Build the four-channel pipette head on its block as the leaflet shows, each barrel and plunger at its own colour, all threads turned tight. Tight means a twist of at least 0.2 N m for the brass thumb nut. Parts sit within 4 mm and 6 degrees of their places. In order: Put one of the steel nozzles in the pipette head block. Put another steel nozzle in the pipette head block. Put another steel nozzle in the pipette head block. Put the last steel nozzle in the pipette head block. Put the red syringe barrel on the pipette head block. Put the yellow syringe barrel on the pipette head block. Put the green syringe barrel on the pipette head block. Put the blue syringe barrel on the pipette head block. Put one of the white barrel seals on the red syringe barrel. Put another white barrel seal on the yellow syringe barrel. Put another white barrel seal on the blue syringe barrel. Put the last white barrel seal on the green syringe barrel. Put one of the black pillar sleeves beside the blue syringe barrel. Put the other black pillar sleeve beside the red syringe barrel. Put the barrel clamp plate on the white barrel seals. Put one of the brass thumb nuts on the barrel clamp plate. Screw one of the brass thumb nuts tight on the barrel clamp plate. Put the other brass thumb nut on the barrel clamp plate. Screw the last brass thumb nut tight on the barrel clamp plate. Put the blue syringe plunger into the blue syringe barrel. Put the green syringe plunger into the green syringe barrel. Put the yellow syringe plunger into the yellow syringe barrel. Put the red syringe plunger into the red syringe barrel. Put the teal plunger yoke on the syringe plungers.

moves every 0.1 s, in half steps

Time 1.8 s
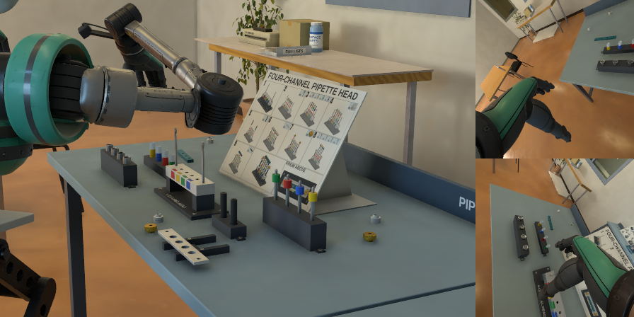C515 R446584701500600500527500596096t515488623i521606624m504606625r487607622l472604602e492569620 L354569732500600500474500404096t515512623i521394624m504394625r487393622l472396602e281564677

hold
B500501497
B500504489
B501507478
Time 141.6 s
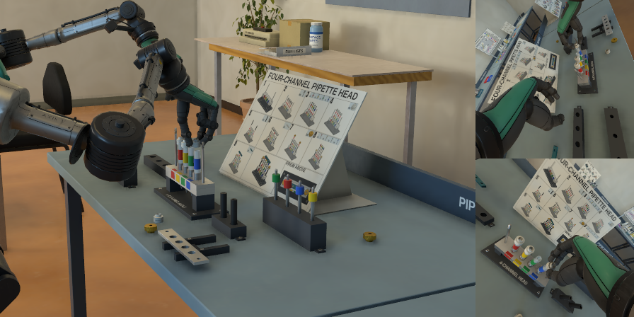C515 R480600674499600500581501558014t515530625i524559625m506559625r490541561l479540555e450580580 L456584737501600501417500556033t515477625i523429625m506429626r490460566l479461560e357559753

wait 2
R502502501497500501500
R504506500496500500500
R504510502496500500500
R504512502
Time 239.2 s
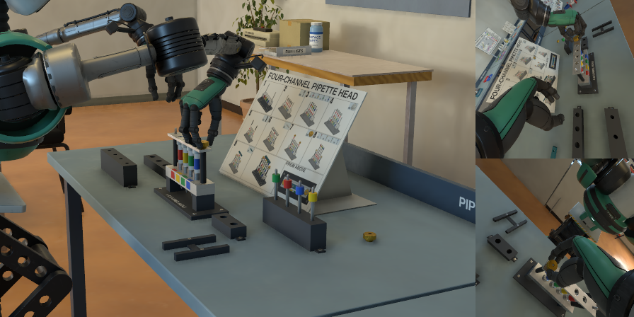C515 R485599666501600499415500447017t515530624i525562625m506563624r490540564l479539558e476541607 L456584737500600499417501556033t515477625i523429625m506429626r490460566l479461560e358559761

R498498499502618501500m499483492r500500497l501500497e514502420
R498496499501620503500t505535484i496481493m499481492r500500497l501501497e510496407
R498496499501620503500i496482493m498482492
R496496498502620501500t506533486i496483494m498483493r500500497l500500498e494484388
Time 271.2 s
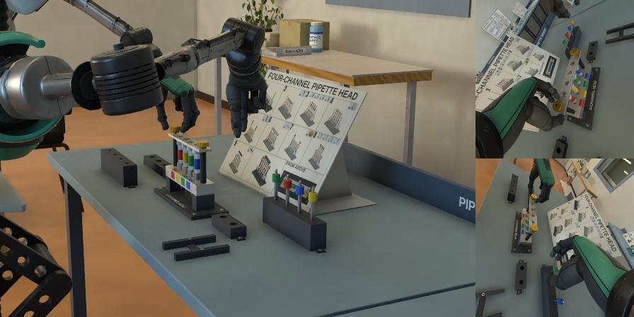C515 R504586638499600500507500600037t515520625i524573626m506572625r490540566l479539559e462546542 L466597704500600501405500532034t515478624i524429626m506429625r490460566l479461559e374512744

L499500502500442500500e506458461
L499500502500440500500e511476472
L500500500500430500500e519492485
L501498498501422498500e530510499
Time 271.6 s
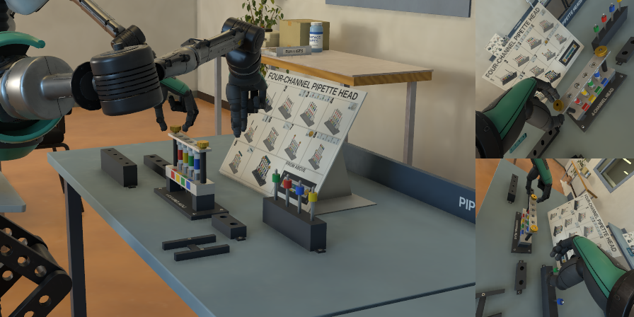C515 R504586638499600500507500600037t515520625i524573626m506572625r490540566l479539559e462546542 L466597704500600501401500486034t515478624i524429626m506429625r490460566l479461559e377507738

L501498498501412498500e548528506
L503498499501400498500e569540505
L503500499498390499500e584536483
L503500499498386499500
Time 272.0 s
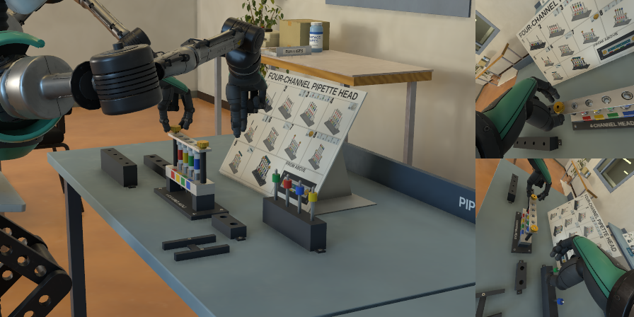C515 R504586638499600499507501600037t515520625i524573626m506572625r490540566l479539559e462546542 L467596704501600500436500423034t515478624i524429626m506429625r490460566l479461559e389513738

L501500498500386500500
L499498497500386500500e575504432
L499500497499386502500
L499500497499386502500
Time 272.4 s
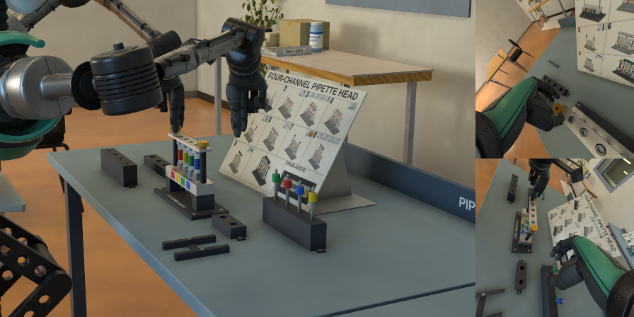C515 R504585638499600500507500600037t515520625i524573626m506572625r490540566l479539559e462546542 L467596704500600500512500401034t515478624i524429626m506429625r490460566l479461559e405515725

L498502499499400502500e548526461
L500502500500420500500
L500500500500448500500
hold
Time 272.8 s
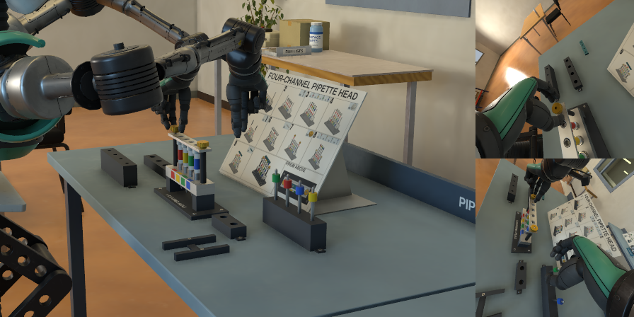C515 R504586638499600500507501600037t515520625i524573626m506572625r490540566l479539559e462546542 L467596704500600500559500419034t515478624i524429626m506429625r490460566l479461559e412520720

hold
L500500500498500499500
hold
Lt500494500i500507500m500505500
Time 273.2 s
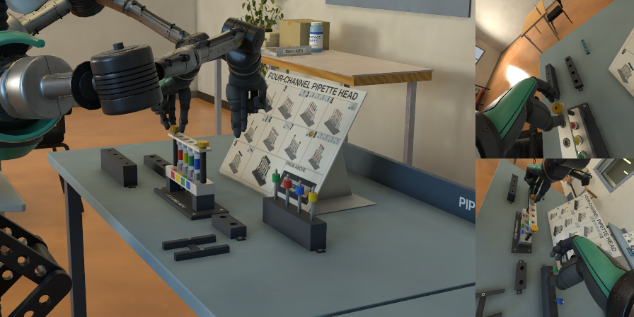C515 R504586638499600500507500600037t515520625i524573626m506572625r490540566l479539559e462546542 L467597704500600499559500419034t515478624i524429626m506429625r490460566l479461559e412520720

L501500498t500490500
L501500498501502498500t500495500i500507500m500505500
Lt500501500i499505500m500505500
L498500499500514500500t500498499i499502499m500501499
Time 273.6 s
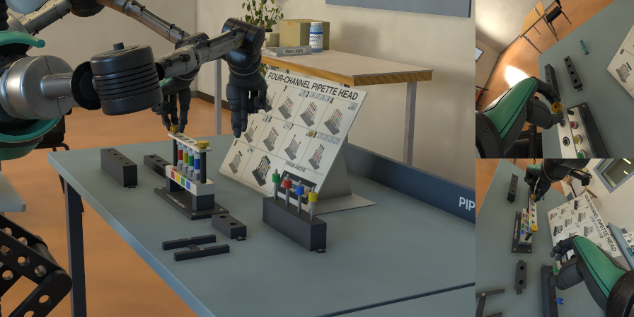C515 R504586638499600500507500600037t515520625i524573626m506572625r490540566l479539559e462546542 L467597704501600500558499418022t515473625i524437626m506435626r490460566l479461559e412520720

L498500499500536500500t501487497i499506498m500505498r500500499l500500499
L500500500500564500500t503472490i498513495m499511495r500500497l500500497
L499498502500590500500t504461482i497520492m499518492l501500497e460472527
L497498501500606500500t503466485i497517493m499515493r500500497
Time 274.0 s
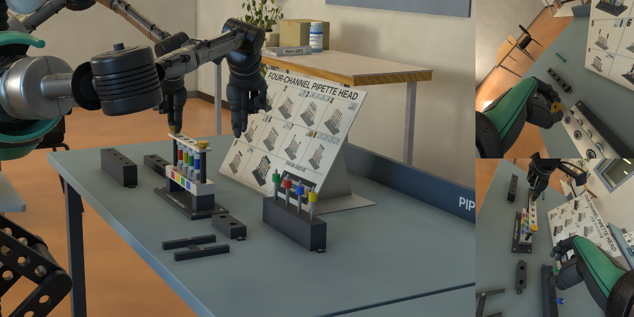C515 R504586637499600500507500600037t515520625i524573626m506572625r490540566l479539559e462546542 L467597703501600499510499401017t516470624i523439625m506437624r490460563l479461557e408517723

L496498503502612501500t503463482i497519492m499516492r500500497l501499498e439476548
L496498503502612501500t503464484i498518493m500515493l501499498
L496498505500612500500t502467485i498517493m500513494r500500497l500500498
L497498505499614502500t501470487i498515494m500511495l500500498e416516577
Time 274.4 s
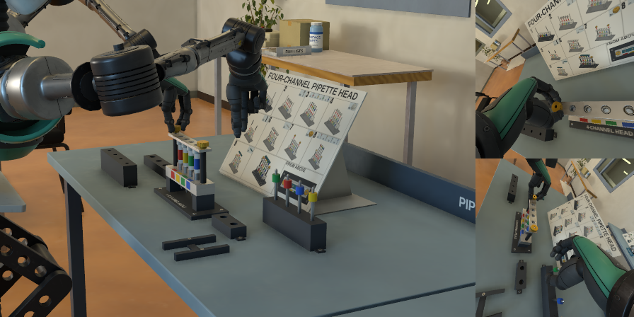C515 R504586637499600500507500600037t515520625i524573626m506572625r490540566l479539559e462546542 L467597703500600499435500424016t517470624i524439625m506438624r490460560l479460554e394514735

L498498504500614500500t500474490i497512496m500510496r500499497l500500498
L496498503500610500500t499477491m500508496l500499498e419556579
L498500504500604500500t498479492i497511496m500508497
L497500505498598499500t498481494i498511496m500508497r499499498l500499499
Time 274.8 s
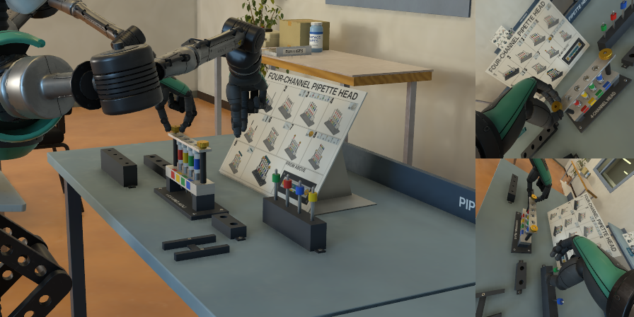C515 R504586638499600500507500600037t515520625i524573626m506572625r490540566l479539559e462546542 L467597703499600501400499492017t517469624i524438625m506436625r490459557l479459552e378523750

L500498504498592499500t498480493l500499499
L501498503498586499500t499478492i498514495m500510496r500499499e479560530
L501498503498584499500m500511495r500498499e495580529
L503498504498588499500t500476491e512592526
